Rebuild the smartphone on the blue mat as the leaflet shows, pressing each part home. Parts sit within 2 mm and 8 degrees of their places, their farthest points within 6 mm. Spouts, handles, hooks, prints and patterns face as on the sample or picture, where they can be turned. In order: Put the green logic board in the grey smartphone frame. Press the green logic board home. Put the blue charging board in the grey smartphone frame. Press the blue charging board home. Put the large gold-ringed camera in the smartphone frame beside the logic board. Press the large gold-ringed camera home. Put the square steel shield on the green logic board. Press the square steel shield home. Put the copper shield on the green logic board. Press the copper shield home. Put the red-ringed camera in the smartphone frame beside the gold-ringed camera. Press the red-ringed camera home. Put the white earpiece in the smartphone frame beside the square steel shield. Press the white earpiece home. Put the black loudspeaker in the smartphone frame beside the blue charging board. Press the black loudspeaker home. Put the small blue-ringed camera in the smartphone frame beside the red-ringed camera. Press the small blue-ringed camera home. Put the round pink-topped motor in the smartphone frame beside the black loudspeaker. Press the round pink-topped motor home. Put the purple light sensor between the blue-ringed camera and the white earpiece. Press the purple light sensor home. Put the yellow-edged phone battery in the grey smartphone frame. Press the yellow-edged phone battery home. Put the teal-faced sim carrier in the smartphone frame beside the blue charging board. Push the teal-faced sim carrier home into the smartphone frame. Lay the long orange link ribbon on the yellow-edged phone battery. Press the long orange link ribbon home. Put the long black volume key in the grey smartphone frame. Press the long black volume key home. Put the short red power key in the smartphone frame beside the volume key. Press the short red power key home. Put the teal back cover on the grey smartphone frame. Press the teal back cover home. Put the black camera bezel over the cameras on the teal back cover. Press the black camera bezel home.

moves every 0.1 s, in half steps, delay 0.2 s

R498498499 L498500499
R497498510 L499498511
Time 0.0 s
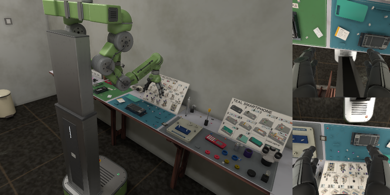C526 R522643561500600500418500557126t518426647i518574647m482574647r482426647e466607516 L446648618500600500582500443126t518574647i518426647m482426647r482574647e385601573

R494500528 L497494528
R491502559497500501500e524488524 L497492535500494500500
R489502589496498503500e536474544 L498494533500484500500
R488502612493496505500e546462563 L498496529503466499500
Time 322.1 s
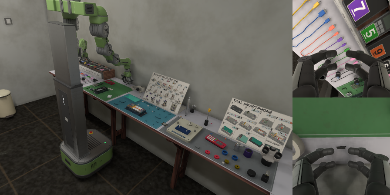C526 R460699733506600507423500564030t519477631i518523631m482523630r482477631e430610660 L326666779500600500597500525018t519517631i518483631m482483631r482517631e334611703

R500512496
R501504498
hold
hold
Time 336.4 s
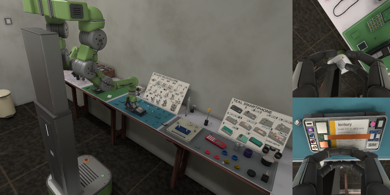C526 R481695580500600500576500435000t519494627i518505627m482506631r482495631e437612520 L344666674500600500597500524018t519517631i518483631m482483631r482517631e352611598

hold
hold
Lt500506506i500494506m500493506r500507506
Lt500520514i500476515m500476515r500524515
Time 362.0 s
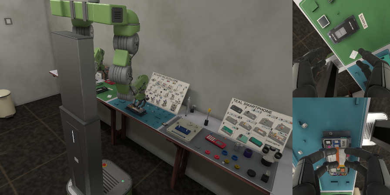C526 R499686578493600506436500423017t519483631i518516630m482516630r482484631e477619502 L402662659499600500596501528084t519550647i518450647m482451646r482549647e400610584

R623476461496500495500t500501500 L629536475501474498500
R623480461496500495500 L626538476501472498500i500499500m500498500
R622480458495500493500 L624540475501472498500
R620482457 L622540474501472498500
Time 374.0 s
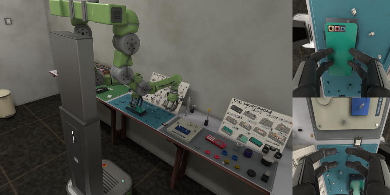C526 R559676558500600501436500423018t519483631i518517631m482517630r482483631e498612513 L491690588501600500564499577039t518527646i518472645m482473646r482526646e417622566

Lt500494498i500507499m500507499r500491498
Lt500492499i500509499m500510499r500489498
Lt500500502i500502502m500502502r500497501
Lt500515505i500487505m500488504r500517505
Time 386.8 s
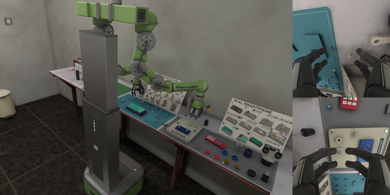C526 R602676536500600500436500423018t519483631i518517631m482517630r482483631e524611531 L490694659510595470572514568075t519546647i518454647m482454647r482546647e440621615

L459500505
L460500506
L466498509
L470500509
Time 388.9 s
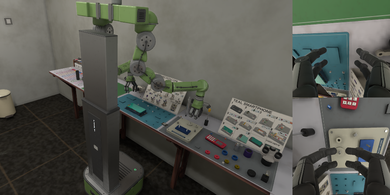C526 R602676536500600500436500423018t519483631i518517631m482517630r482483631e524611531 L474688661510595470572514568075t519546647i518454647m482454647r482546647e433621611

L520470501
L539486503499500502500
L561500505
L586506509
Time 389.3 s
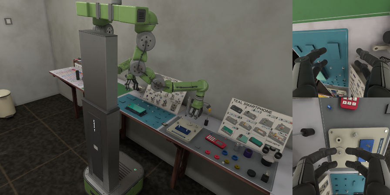C526 R602676536500600500436500423018t519483631i518517631m482517630r482483631e524611531 L476682661510595470572514568075t519546647i518454647m482454647r482546647e434620612

L601506515
L601508519
L589512520503498499500
L569512519
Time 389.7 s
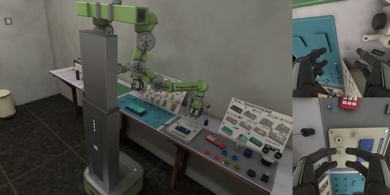C526 R602676536500600500436500423018t519483631i518517631m482517630r482483631e525611531 L492683663508595469572516568075t519546647i518454647m482454647r482546647e443617619

L550510517
L529518513
L514526508
L504524502
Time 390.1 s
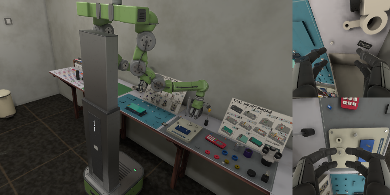C526 R602676536500600500436500423018t519483631i518517631m482517630r482483631e524611531 L508685667508595470572515568075t519546647i518454647m482454647r482546647e454612628

L500514500501500498500
L496508498
L497504501
hold
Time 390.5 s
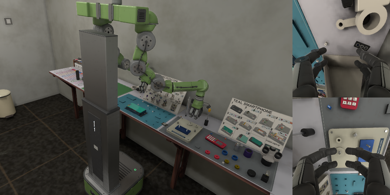C526 R602676536500600500436500423018t519483631i518517631m482517630r482483631e524611531 L510690668509595470572515568075t519546647i518454647m482454647r482546647e456611630

hold
hold
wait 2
L496512498
L496522498
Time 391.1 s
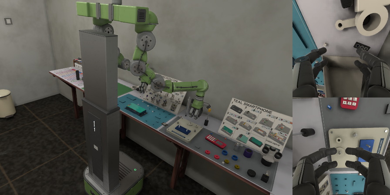C526 R602676536500600500436500423018t519483631i518517631m482517630r482483631e524611531 L510691668509595470572515568075t519546647i518454647m482454647r482546647e456611630

L496524498
L498518499
L498510499
hold
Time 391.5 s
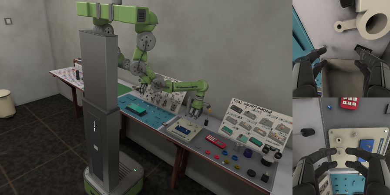C526 R602676536500600500436500423018t519483631i518517631m482517630r482483631e524611531 L510695668509595470572515568075t519545647i518454647m482454647r482546647e457611631

hold
Lt500502500
L493506496497500501500
L488506493
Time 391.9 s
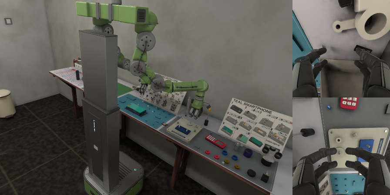C526 R602676536500600501436500423018t519483631i518517631m482517630r482483631e524611531 L510695669510595471572513568074t518545646i518454647m482454647r482546647e457611631

L483504489t500503500
L474504484
L466504482t501501501
L461504479
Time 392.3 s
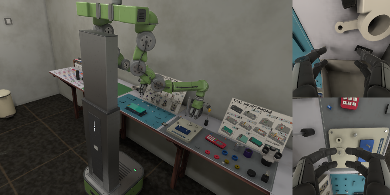C526 R602676536500600500436500423018t519483631i518517631m482517630r482483631e524611531 L509695668510595471572513568077t518547646i518454647m482454647r482546647e455612630

L458504477t501498501
L456504477
L456506477t500496500
L458506477t500496500
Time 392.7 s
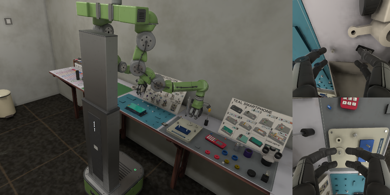C526 R602676536500600501436500423018t519483631i518517631m482517630r482483631e524611531 L502695664510595472572513568079t519549647i518454647m482454647r482546647e450616624

L458506477t500496500
L455504478t500496500
L453504482
L455504487
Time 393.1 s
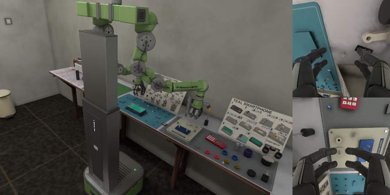C526 R602676536500600500436500423018t519483631i518517631m482517630r482483631e524611531 L495695660510595472572513568076t518547647i518454647m482454647r482546647e443619618

L455504492
L454504498
L454504501
L455504503t501500501
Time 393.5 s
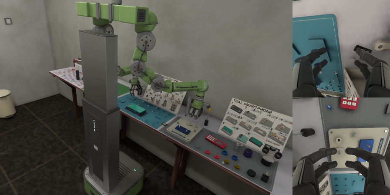C526 R602676536500600501436500423018t519483631i518517631m482517630r482483631e524611531 L486695659510595471572513568074t518545646i518454647m482454647r482546647e438621614

L459504505
L465504506
L469506506t501500500
L475506505t501500500
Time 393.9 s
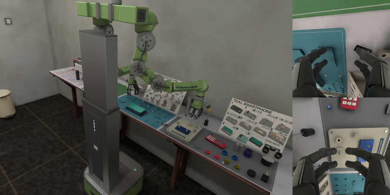C526 R602676536500600501436500423018t519483631i518517631m482517630r482483631e525611531 L478695660510595471572513568075t518545647i518454647m482454647r482546647e435622612

L480504503
L487500500t501501500
L495496497
L497486496t500501500
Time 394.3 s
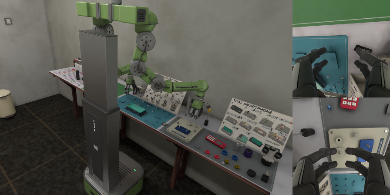C526 R602676536500600501436500423018t519483631i518517631m482517630r482483631e525611531 L474695661510595471572513568074t519545647i518454647m482454647r482546647e434622612

L498478499
L498476499
L498482499t499500500
L498488499
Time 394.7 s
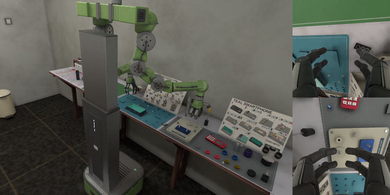C526 R602676536500600500436500423018t519483631i518517631m482517630r482483631e525611531 L474692661509595470572514568075t519546647i518454647m482454647r482546647e434622611

hold
hold
hold
L500484500t500495495i500506495m500506495r500495495
L501470503500498500500t500491490i500511487m500511487r500489487
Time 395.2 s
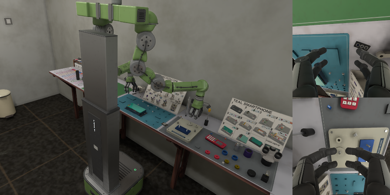C526 R602676536500600500436500423018t519483631i518517631m482517630r482483631e524611531 L474690661509595470572515568075t518546647i518454647m482454647r482546647e434621611

L504468509503490499500t500488486i500513485m500513485r500487485
L507482513505476503500t500488488i500511488m500511488r500489488
L511494517509458505500t500491493i500510495m500511495r500490495
L513504518512442507500i500510498m500510498r500490498
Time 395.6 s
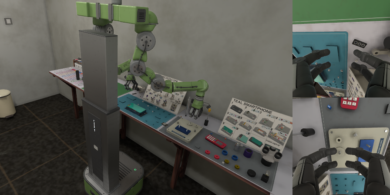C526 R602676536500600500436500423018t519483631i518517631m482517630r482483631e524611531 L475685662510595472568514572051t518535635i518467634m482467634r482533634e434621611

L511510517513432509500i500505500m500505500r500495500
L509514516514426512500t500496500i500505500m500505500r500495500
L510516515513424514500t500495500i500504500m500504500r500496500
L510518515512424516500t500495500i500501500m500501500r500499500
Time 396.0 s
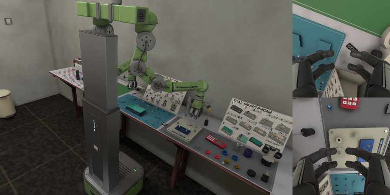C526 R602676536500600500436500423018t519483631i518517631m482517630r482483631e524611531 L478686667514598485532510594035t518528631i518476631m482476631r482524631e433622609

L512516516509428516500t500497498i500503498m500503498r500497498
L512516516506434514500t500499500i500501500m500501500r500499500
L509518514502442513500i500502499m500502499r500498499
L506518510502454510500t500497499i500506498m500506498r500493498
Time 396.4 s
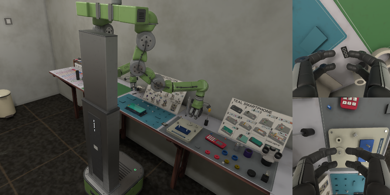C526 R602676536500600500436500423018t519483631i518517631m482517630r482483631e524611531 L480690670506600498481503598027t518522630i518479630m482479630r482521630e433624607

L504520509501470507500t500499500i500501500m500501500r500499500
L505522507501484503500t500496499i500505499m500505499r500495499
L501520503t500499501i500497502m500497502r500503502
L499512502r500503501
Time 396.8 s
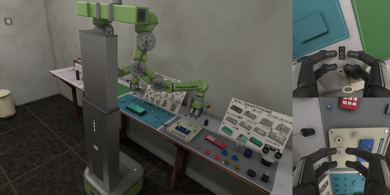C526 R602676536500600500436500423018t519483631i518517631m482517630r482483631e524611531 L482694673500600499453500588022t518521630i518483629m482483629r482517629e437623610

L497506501
L498504499t500501500
hold
hold
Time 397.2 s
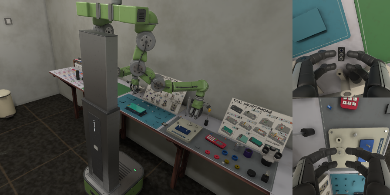C526 R602676536500600500436500423018t519483631i518517631m482517630r482483631e524611531 L482697673500600500452500588023t518519631i518481631m482481631r482520630e437623611

hold
L498508499
L498516499
L496522498
L497520501
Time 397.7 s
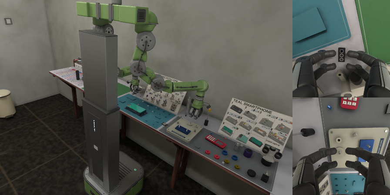C526 R602676536500600500436500423018t519483631i518517631m482517630r482483631e524611531 L482698673500600500452500588024t518520630i518480631m482480631r482520631e437623611

L496518500
L498512499
L498506499
L498502499502500501500
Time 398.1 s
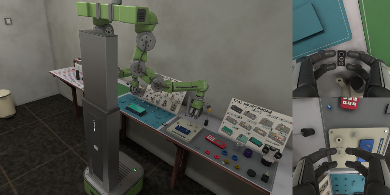C526 R602676536500600500436500423018t519483631i518517631m482517630r482483631e524611531 L482703673500600499452501588024t518520630i518480631m482480631r482520631e438624612

hold
hold
L498498499t500496500i500502500m500502500r500497500
Lt500494500i500505500m500505500r500495500
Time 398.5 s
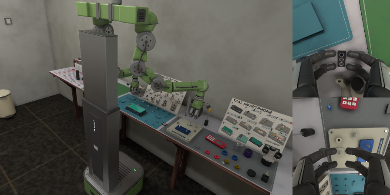C526 R602676536500600500436500423018t519483631i518517631m482517630r482483631e524611531 L482703673500600500452500588024t518520630i518481630m482481630r482520630e438624612

L497498501
Lt500496500i500505500m500505500r500495500
Lt500502500i500499500m500505500r500495500
Lt500501499i500501499m500501499r500499499
Lt500499498i500504497m500504497r500496497
